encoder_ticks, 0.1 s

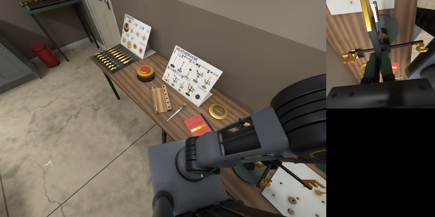R joints 108 10 104 0 66 -139, -66 -392 346, 0 0 -100, -51 86 0, 9. Torso joints 532. Base. Camera 7 151 786, 52 -12 -84, -22 -98 0
3274,2162,3233,2049,2798,471,9,532,0,0,2048

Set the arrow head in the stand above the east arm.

3274,2164,3243,2048,2786,472,0,533,0,0,2048
